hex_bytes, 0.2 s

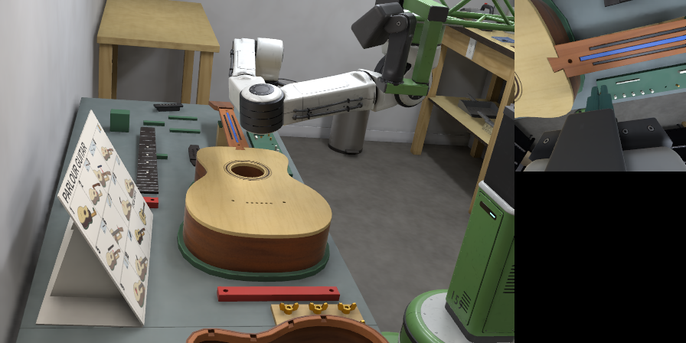R 81 624 1659, 0 100 1, -16 -1 99, 5. Base. Camera 1624, 5 41 91, 99 -12 0

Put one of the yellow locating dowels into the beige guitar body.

89255E7C5800800800FFB800800800
